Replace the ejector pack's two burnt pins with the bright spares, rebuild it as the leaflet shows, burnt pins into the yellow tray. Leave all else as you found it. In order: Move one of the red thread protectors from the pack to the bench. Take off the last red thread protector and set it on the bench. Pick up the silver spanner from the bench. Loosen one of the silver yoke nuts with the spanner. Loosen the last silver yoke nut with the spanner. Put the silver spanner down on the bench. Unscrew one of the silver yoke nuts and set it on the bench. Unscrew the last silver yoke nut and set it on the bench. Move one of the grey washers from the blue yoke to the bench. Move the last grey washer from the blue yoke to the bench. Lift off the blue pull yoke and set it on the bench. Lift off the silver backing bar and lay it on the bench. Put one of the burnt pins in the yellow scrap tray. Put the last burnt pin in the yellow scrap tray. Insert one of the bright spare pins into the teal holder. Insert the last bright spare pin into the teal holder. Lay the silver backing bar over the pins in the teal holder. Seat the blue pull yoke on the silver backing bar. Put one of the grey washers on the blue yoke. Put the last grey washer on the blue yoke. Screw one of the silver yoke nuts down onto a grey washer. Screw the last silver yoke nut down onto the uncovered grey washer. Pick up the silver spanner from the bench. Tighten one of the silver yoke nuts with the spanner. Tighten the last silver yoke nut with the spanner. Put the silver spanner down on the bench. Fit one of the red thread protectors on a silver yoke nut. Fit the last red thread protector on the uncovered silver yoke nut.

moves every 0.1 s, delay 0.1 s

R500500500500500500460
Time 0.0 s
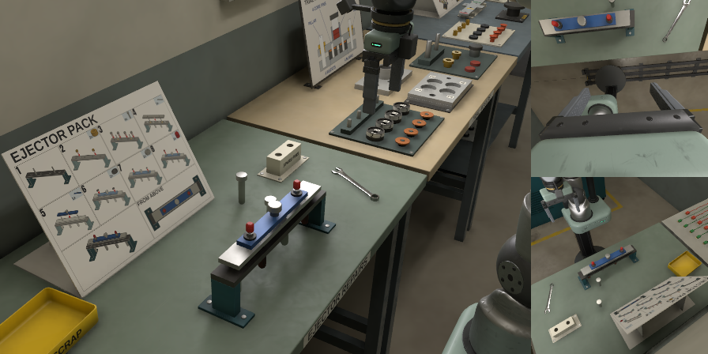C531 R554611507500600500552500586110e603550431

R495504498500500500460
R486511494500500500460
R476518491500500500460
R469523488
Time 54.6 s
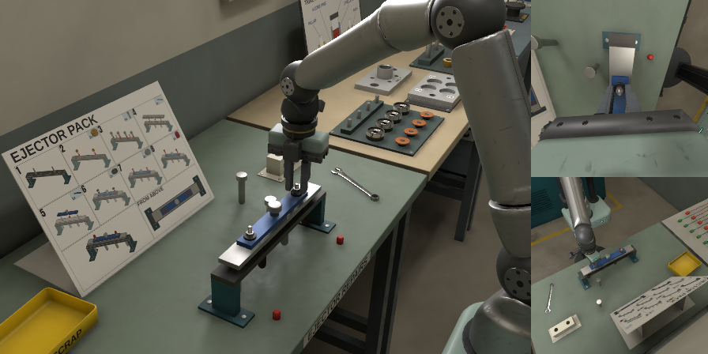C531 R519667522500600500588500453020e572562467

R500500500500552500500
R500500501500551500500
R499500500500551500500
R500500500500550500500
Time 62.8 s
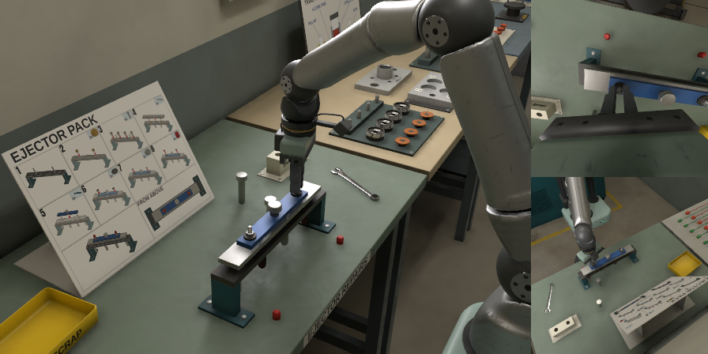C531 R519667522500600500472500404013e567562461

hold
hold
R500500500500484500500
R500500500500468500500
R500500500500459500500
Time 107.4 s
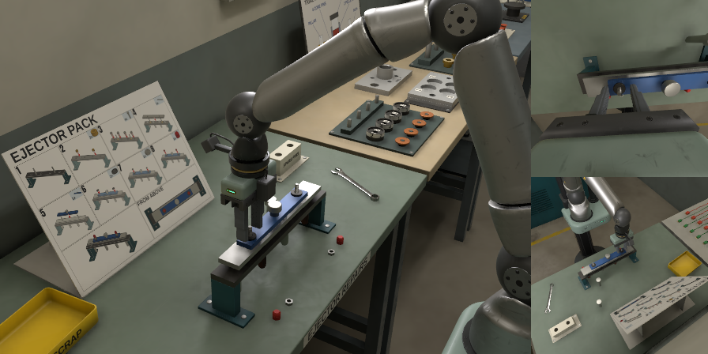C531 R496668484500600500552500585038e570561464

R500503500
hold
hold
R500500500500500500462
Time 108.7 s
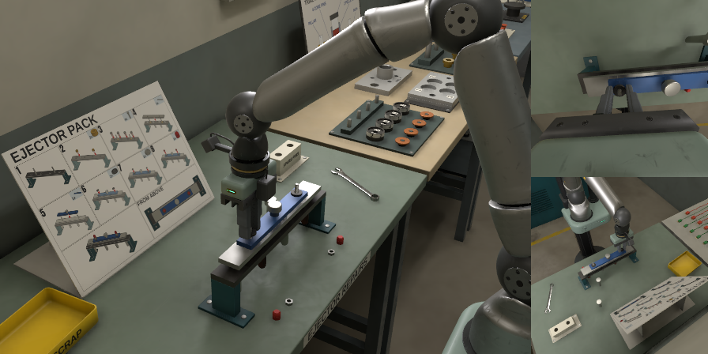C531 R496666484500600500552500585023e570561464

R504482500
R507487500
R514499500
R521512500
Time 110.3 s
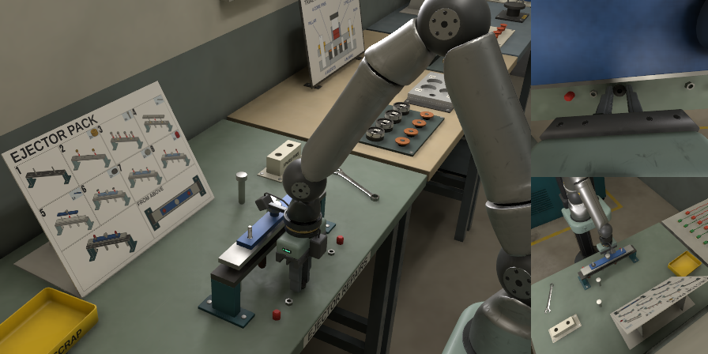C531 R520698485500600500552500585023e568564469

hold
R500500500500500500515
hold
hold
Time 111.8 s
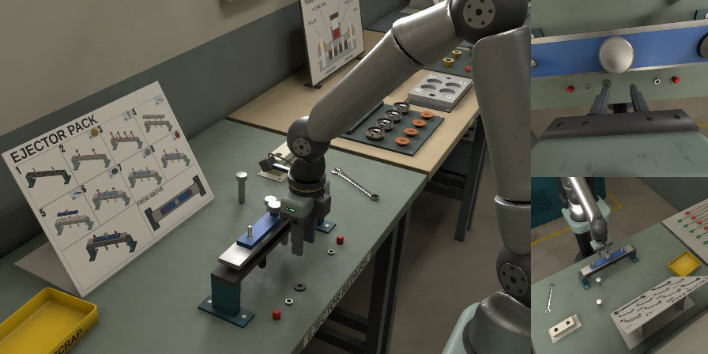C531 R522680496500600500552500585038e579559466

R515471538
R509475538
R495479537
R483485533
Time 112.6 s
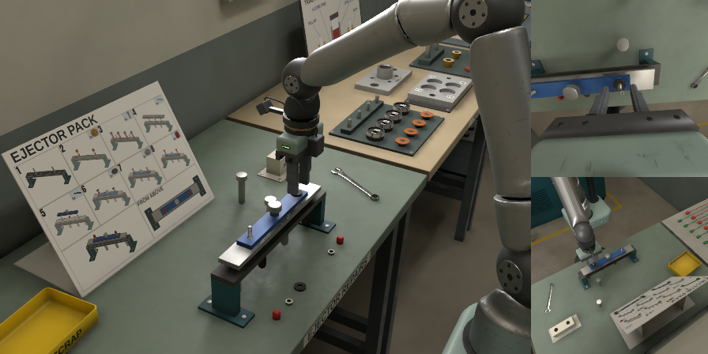C531 R519666522500600500552500585038e581562474

R500508500
R500506500
hold
hold
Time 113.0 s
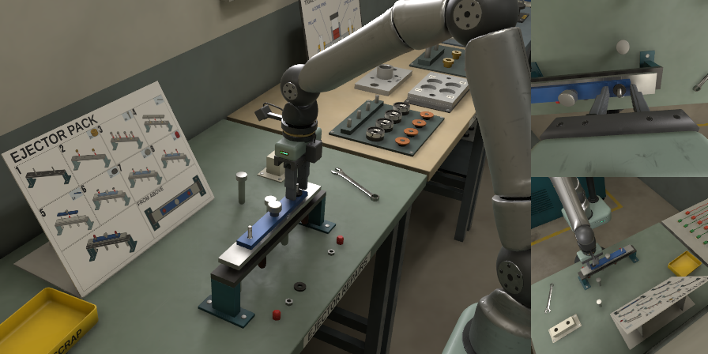C531 R519669522500600500552500585038e580563475

R500500500500500500462
hold
hold
hold
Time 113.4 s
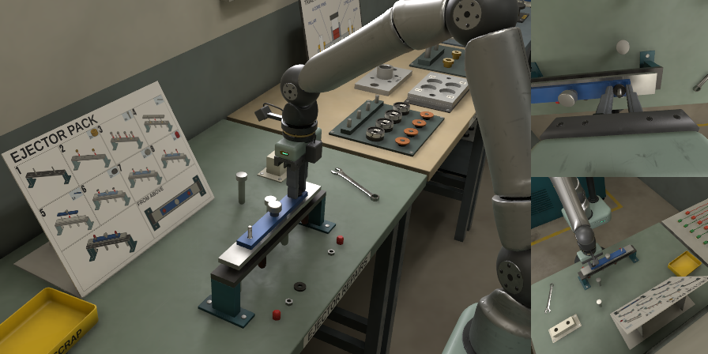C531 R519669522500600500552500585023e580563476

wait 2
R500495500
R500489500
R500483500
R500481499
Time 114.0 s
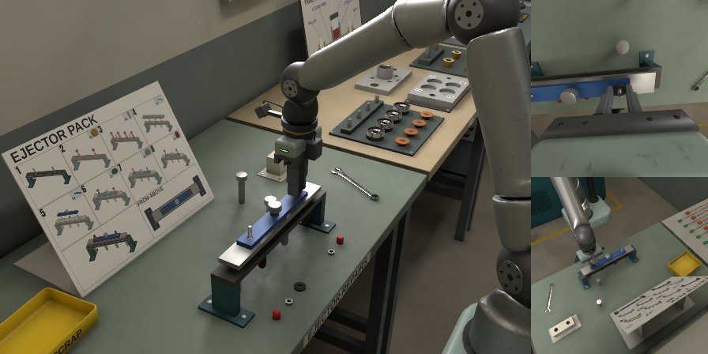C531 R519667522500600500552500585023e581562475

R502482497
R504487494
R507499488
R510512482
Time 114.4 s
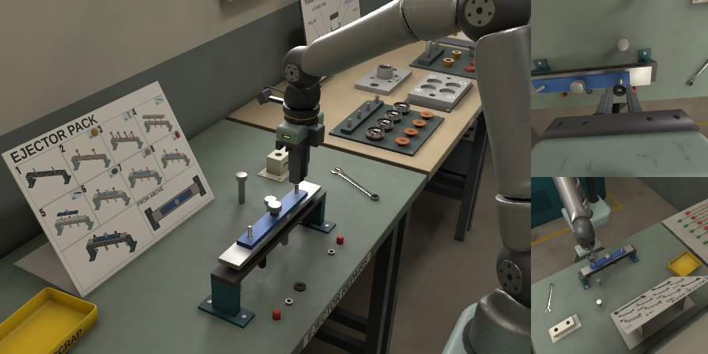C531 R520659521500600500552500585023e583560471

R512524478
R513532476
R512537478
R511539479
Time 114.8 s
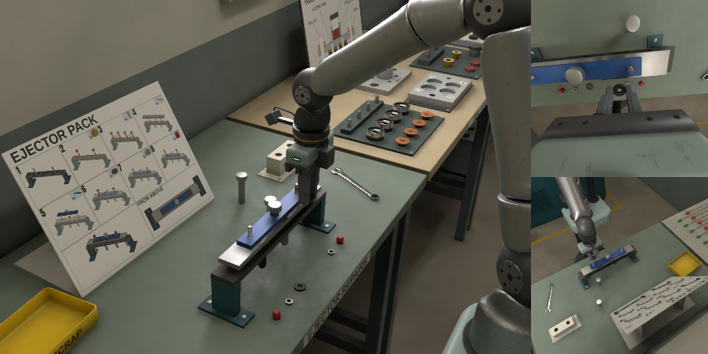C531 R525669512500600500552500585023e584558467

R510540481e494506511
R509540484
R507538489
R504532493
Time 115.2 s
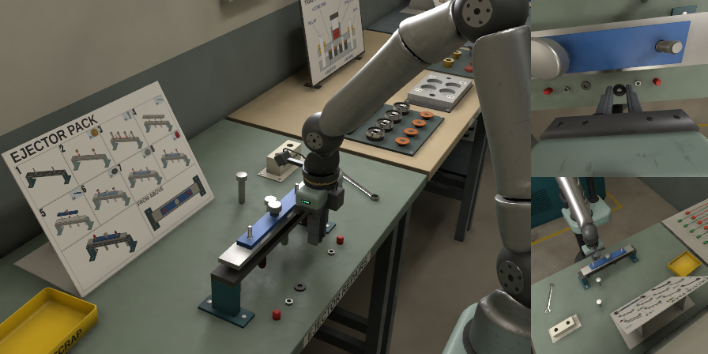C531 R529687504500600500552500585023e581561472

R502523496
R500514499
R500508500
R500505500
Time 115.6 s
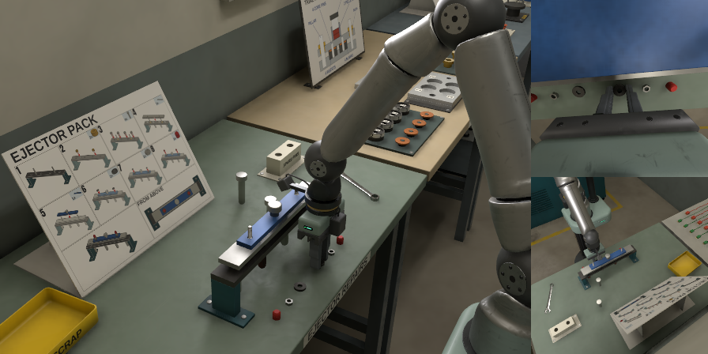C531 R530698501500600500552500585023e576565476

hold
R500501500500500500515
hold
hold
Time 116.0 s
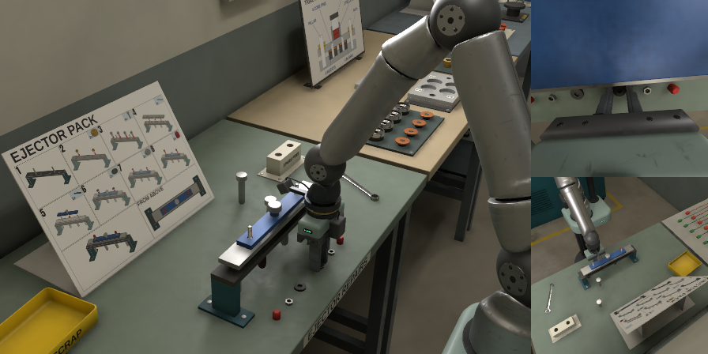C531 R530699501500600500552500585023e575566477

hold
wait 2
R500496500
R500491500
R500479500
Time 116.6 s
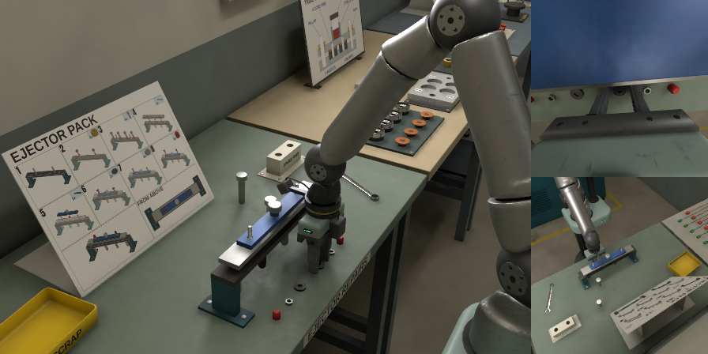C531 R530699502500600500552500585038e575565477

R499467500500501500500
R498457500500506500500
R495454501500513500508
R490456501500524500500
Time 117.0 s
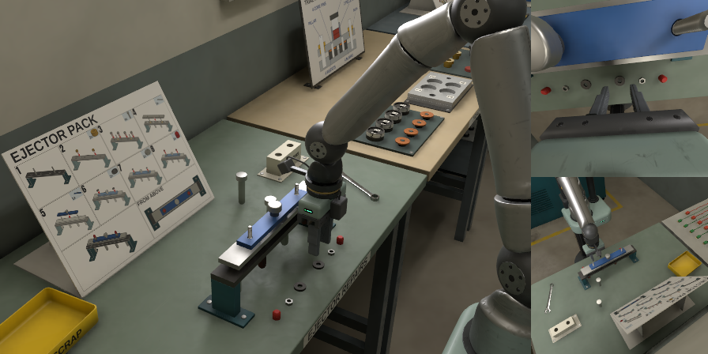C531 R530685502500600500555500583038e582560469

R485459501500532500500
R482463501500535500500
R480467501499536500500
R478472502499536500500
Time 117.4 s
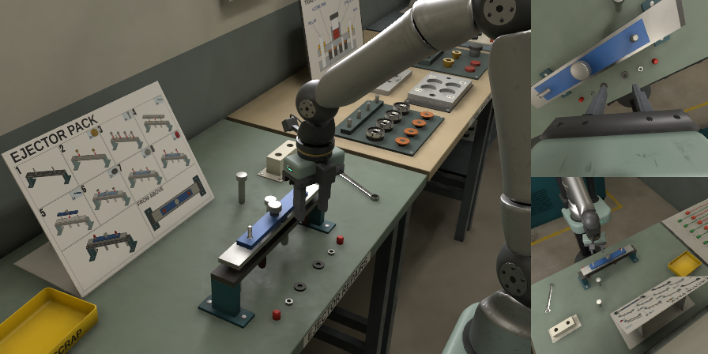C531 R524666502500600501586500552046e584555459

R477477502500535500500
R479485502500535500500
R480494502500536500500
R482507502500536500500e487506509
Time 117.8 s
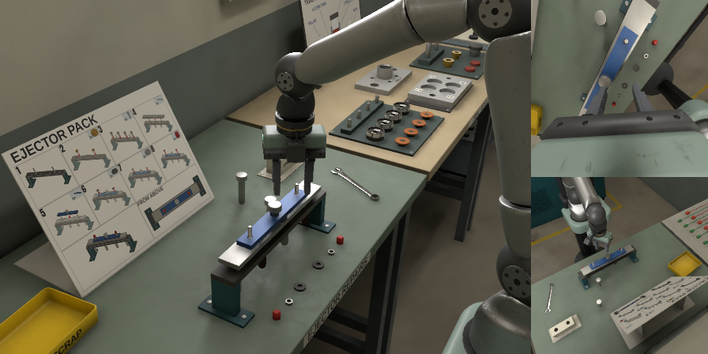C531 R515656503500600500600500499046e581556458

R485517501500534500500e486508511
R490527501500525500500
R494532500501514500500
R498525500501506500500
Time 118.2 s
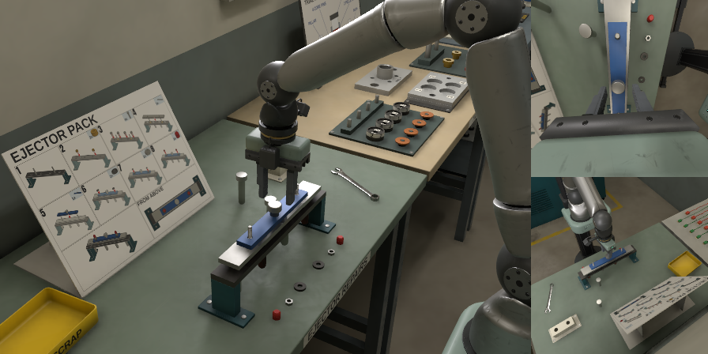C531 R508663503500600500588500453046e574559462

R500515500
R500508500
R500506500
hold
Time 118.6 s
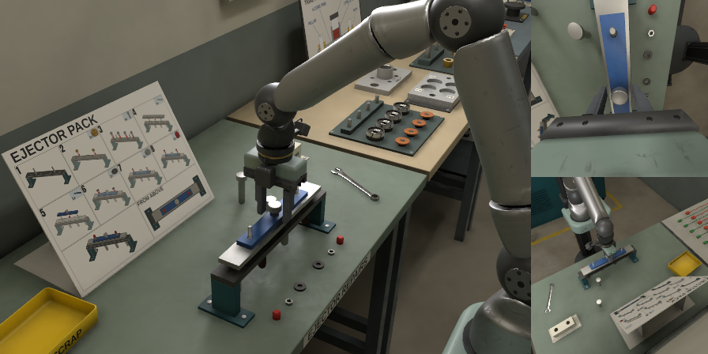C531 R507671503500600500585500448046e571561464

R501500500500500500460
R500500500500500500460
R500500500500500500465
hold
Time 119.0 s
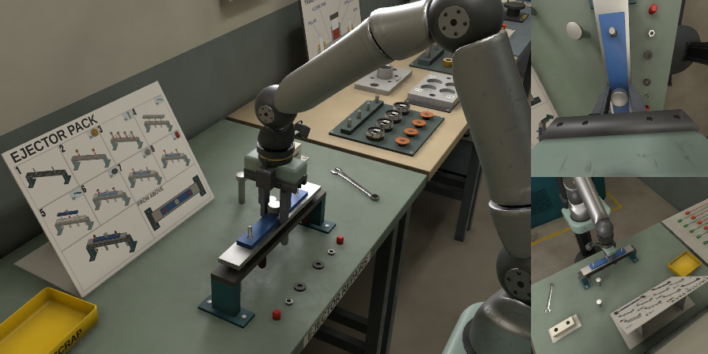C531 R507672503500600500586500448032e571561464

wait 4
R500492500
R500483500
R500475500
R499473500
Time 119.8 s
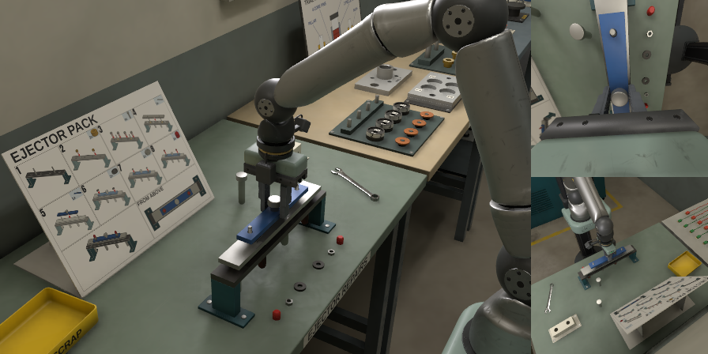C531 R508667503500600500585500448032e572561463

R492480503
R485491505
R474504509
R465514512
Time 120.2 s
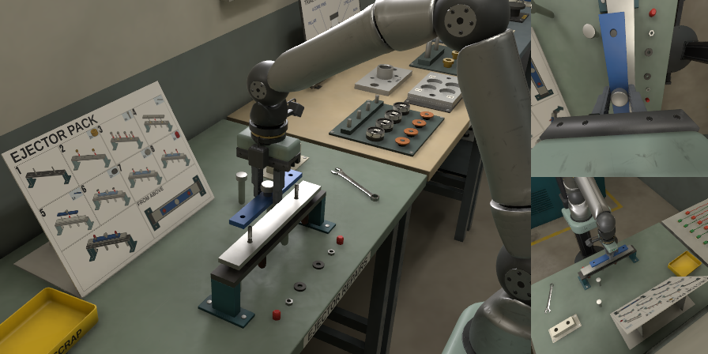C531 R503661505501600500585500448032e572560462

R459523513
R458527514500500501500
R460529514
R461531513e467535521
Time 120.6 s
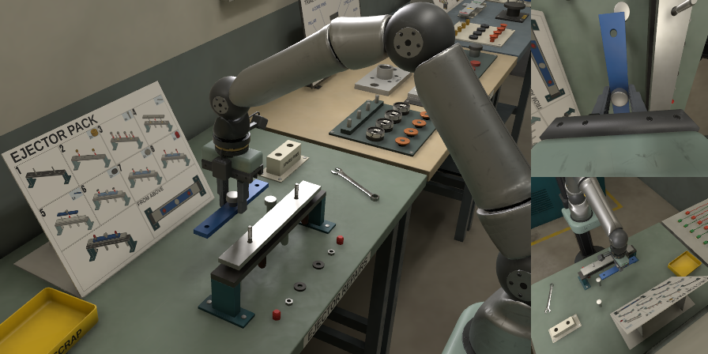C531 R485672511500600500585500448032e558571471

R463535512
R466537511
R475535508
R484531505
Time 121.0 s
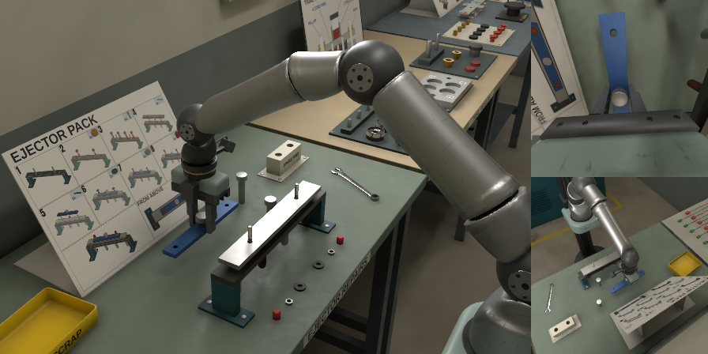C531 R470689516500600500585500448032e543588479

R493522502
R498513501
R501505501
R501503500
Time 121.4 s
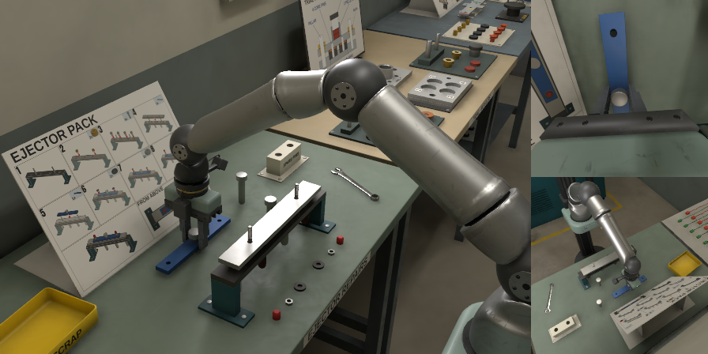C531 R467698517500600500586500448032e538596481

hold
R500501500500500500514
hold
hold
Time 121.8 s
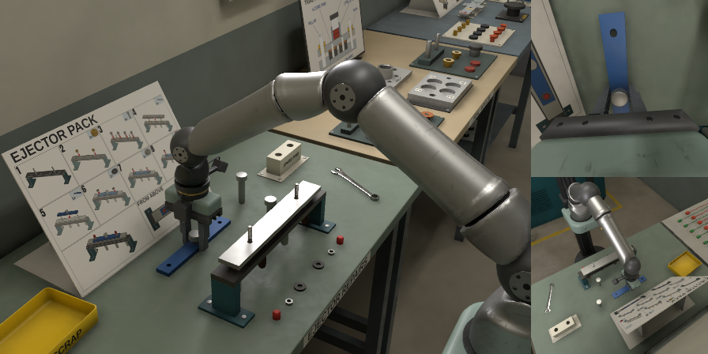C531 R467699517500600500586500448045e538596481

hold
hold
hold
R500493500
R500485500
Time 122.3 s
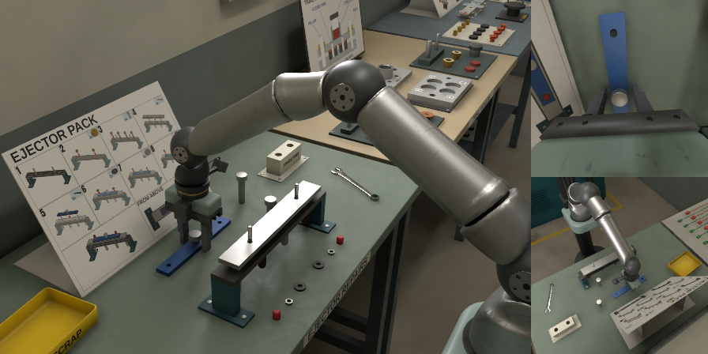C531 R467699517500600500586500448046e538596482

R500480500
R501478499
R507476497
R515475495
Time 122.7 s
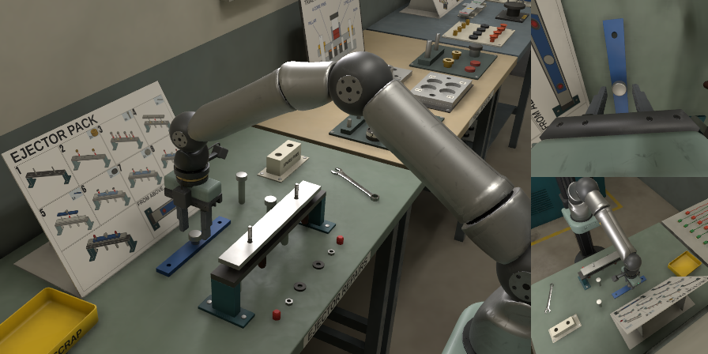C531 R467689517500600500586500448046e540592480

R525472492
R533471489500500500512e530466491
R537472487
R539475487
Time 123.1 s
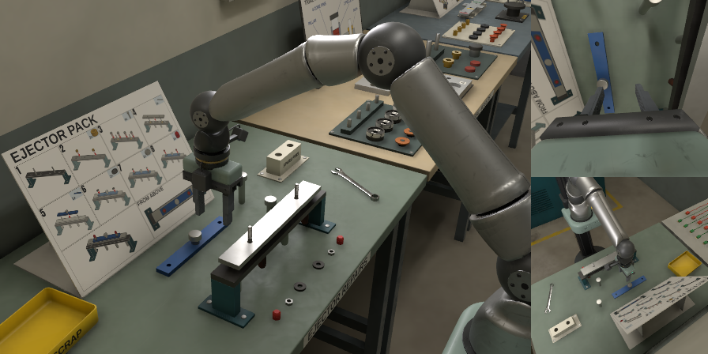C531 R479677513499600501586501448058e549580476

R540478486
R541481486499500499500
R540487487
R536494488
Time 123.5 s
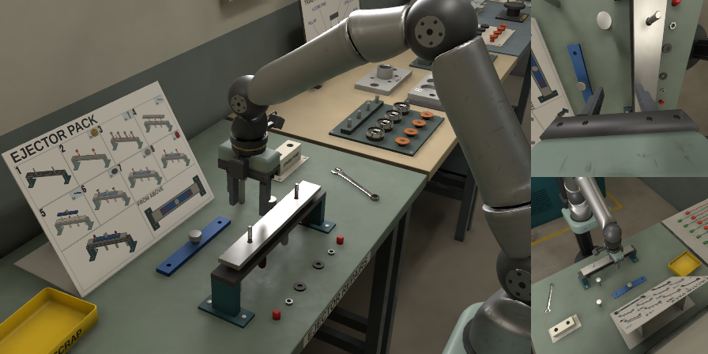C531 R497668507499600500586501448058e564566468

R527504491
R516512494
R507514498
R502512500
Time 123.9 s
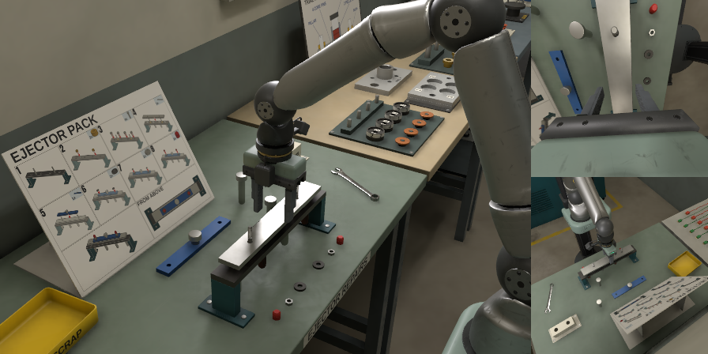C531 R507671503500600500586500448058e571561464

R500509500
R500506500
hold
hold
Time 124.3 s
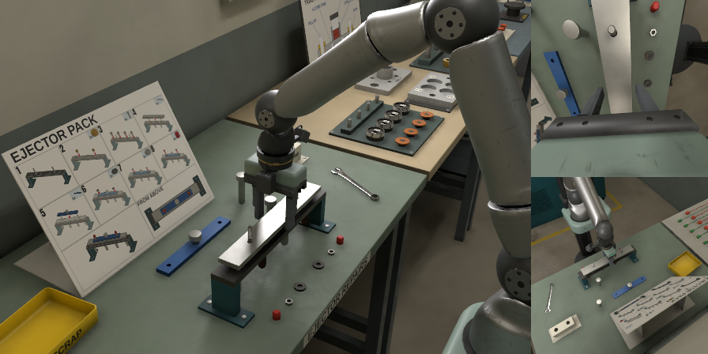C531 R507674503500600500586500448058e570562465

R500500500500500500460
R500500500500500500460
R500500500500500500460
R500500500500500500490
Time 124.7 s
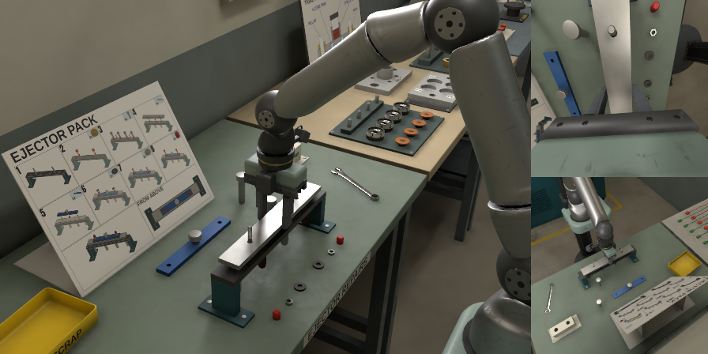C531 R507674503500600500586500448044e570562465

R500500500500500500490
R500500500500500500490
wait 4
R500494500
R500487500
R499479500
R500475500
R500471500
